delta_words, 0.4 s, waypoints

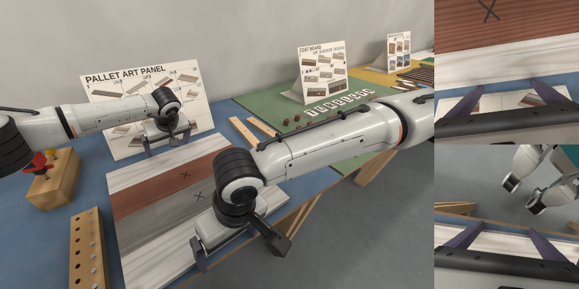R 27 444 156, 0 100 0, -85 0 -53, 127. L -187 435 498, -22 91 36, -85 1 -53, 128. Base. Head 0 40. Camera 456, 0 64 77, 100 0 0

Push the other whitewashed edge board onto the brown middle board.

R right 2 up 3 near 1 tipaway 1 cw 1 open 1 L right 4 down 4 away 4 tipnear 1 open 1 B500500500 E500500
